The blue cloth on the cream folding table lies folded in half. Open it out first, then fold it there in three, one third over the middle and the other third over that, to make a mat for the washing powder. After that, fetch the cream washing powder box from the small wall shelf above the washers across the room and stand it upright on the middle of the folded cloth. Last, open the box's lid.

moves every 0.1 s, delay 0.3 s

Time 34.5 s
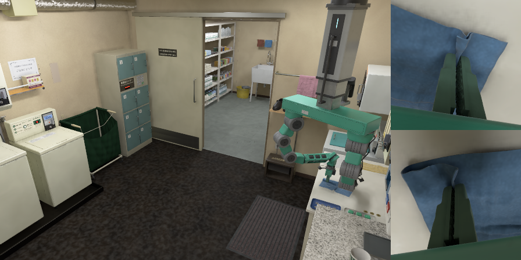C524 R807847719500600500445500417002e754774642 L775846744500600501555500583005e682773734

hold
hold
R500501500 L500503500502500499500
L500505501503500498500
L499505500503500498500
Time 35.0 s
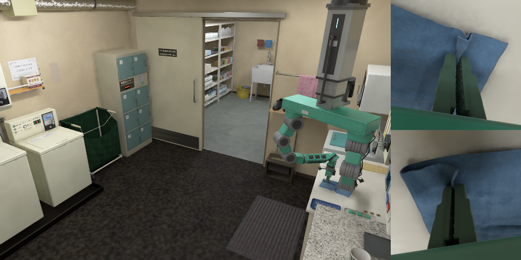C524 R806847718500600500445500417001e753774640 L775847743500600500555500583005e681773733

hold
hold
hold
R499500500500500500532 L499501500500500500530
hold
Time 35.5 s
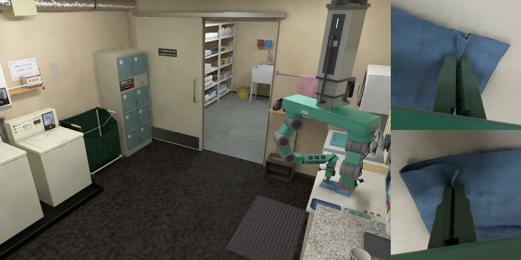C524 R806847718500600500445500417001e753774641 L775848743502600503555496583004e680773733

hold
R500500500 L500502500
hold
hold
L497504499
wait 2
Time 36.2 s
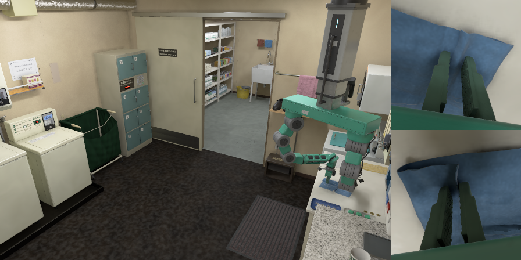C524 R806847718500600500445500417016e753774640 L776847743503600503555496583021e680773733

L495507499500500501500
hold
R499500499 L496506499
R498499497 L496504499
R497498495 L496503499
R494497492 L496502499
R493497490 L497501499
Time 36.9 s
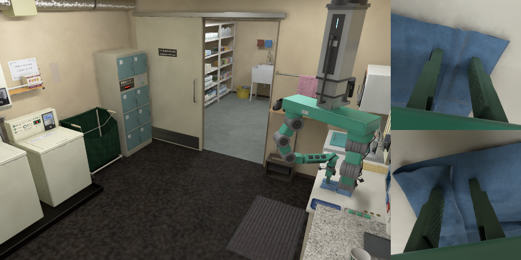C524 R806846718500600500445500417034e753774640 L776846743503600503555496583034e680773733

R491498488 L499499499
R492498488 L499495499
R492492488 L498488497500500500500
R491482488 L495479493498500501500
R486476484 L488475482498500502500
